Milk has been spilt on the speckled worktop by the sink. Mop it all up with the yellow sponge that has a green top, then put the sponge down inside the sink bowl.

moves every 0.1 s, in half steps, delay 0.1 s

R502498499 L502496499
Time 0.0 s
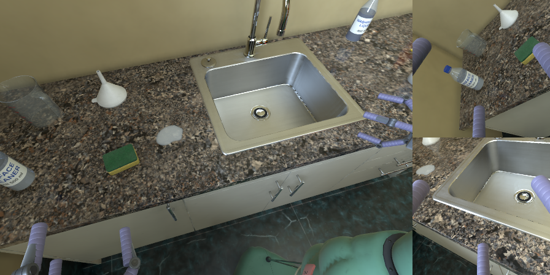C557 R592603330429525566558467575102e622502291 L456576261466517592590536527102e513496166

R494498499
R482500499497498500500
R456504499493494498500
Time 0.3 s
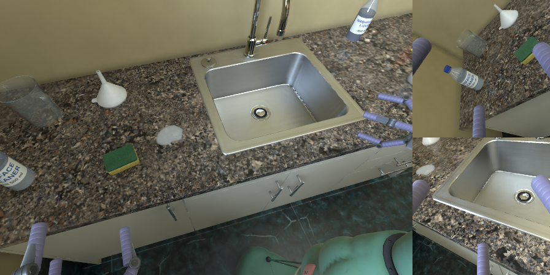C557 R591603330429525566558467575102e622502291 L456576261466517592590535527102e513496166

R427508501489490496500
R400512501486486495500
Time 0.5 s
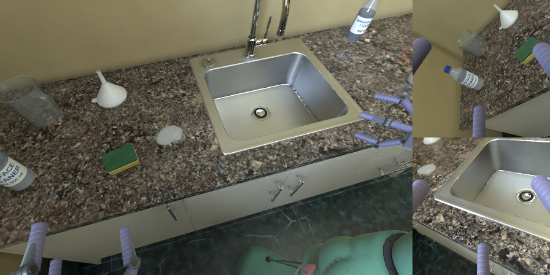C557 R589604330429526565557468576102e621501291 L456576261466517592590535527102e513496166

R383516502484486495500
R374516501482484493500
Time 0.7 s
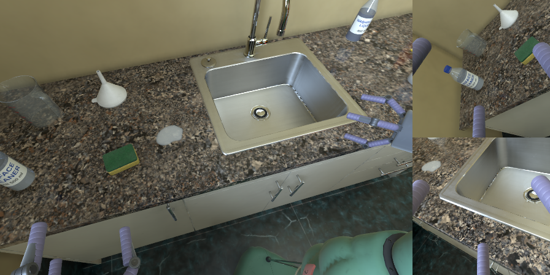C557 R581605330427530561554470579102e619500290 L456576261466517592590535527102e513496166

R374516501481484492500 L503498498
R374516501481484492500
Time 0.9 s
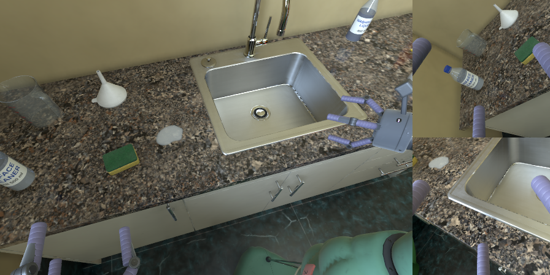C557 R571607331425534557550473582102e616499290 L456576261466517592590535527102e513496166

R373516502480484493500
R370516502480482493500
